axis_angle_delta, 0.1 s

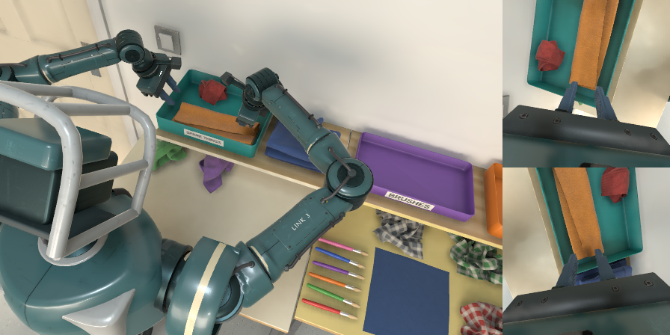R 568 -100 448, 34 26 -90, 93 0 36, 33. L 564 123 451, 33 -27 -91, -94 -1 -34, 33. Base. Camera -127 -306 1167, 59 14 -80, 33 -94 7

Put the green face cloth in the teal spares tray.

right position: 0.1 0.0 0.0; gripper: 3.0
left position: -0.2 0.0 0.0
